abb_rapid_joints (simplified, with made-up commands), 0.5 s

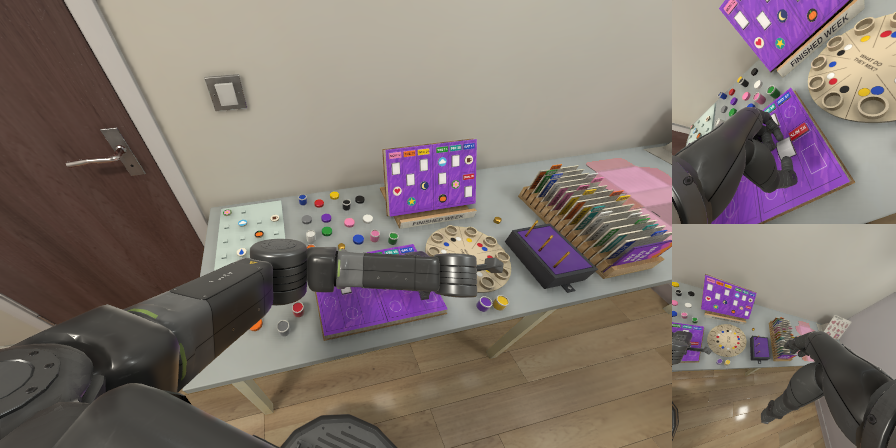R joints 6 132 31 99 123 -78 28, 365 -320 583, 0 0 -100, 100 0 0, 96, tips 15 -12 123, 21 106 124, 4 106 125, -13 107 122, -28 104 102. L joints 57 2 -81 79 20 -100 103, 481 -32 43, -2 0 -100, -85 -53 2, 16, tips 16 -24 106, 17 -67 108, 6 -44 73, -10 -41 64, -22 -39 59. Torso joints 331. Base. Head 20 46. Camera 75 26 643, 64 24 -72, 35 -94 -1
T_ROB_R: MoveAbsJ [6.0,132.0,31.3,99.4,123.5,-77.5,28.2], v10, fine, tool0;
T_ROB_R: g_MoveTo 96.0;
T_ROB_R: Set_thumb [15.0,-12.0,123.1];
T_ROB_R: Set_index [21.1,105.6,124.2];
T_ROB_R: Set_middle [4.0,106.3,125.3];
T_ROB_R: Set_ring [-12.5,106.7,121.6];
T_ROB_R: Set_little [-28.2,104.4,102.2];
T_ROB_L: MoveAbsJ [56.9,1.8,-80.5,78.7,20.5,-99.8,102.6], v10, fine, tool0;
T_ROB_L: g_MoveTo 15.8;
T_ROB_L: Set_thumb [16.5,-24.4,106.5];
T_ROB_L: Set_index [17.3,-66.8,107.7];
T_ROB_L: Set_middle [6.4,-43.7,73.3];
T_ROB_L: Set_ring [-9.8,-40.7,64.5];
T_ROB_L: Set_little [-21.7,-38.8,58.6];
Set_torso [331.2];
Set_base [0.0,0.0,0.0];
Set_head [20.3,45.6];

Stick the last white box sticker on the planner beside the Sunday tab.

T_ROB_R: MoveAbsJ [6.0,132.1,31.4,99.3,123.5,-77.5,28.3], v10, fine, tool0;
T_ROB_L: MoveAbsJ [57.8,-4.4,-85.4,70.8,22.4,-96.5,106.5], v100, fine, tool0;
T_ROB_L: Set_thumb [16.5,-24.6,106.4];
T_ROB_L: Set_index [17.3,-66.7,107.6];
T_ROB_L: Set_middle [6.4,-43.8,72.6];
T_ROB_L: Set_ring [-9.8,-40.7,63.8];
T_ROB_L: Set_little [-21.5,-38.8,58.7];
Set_base [0.1,-0.1,0.0];
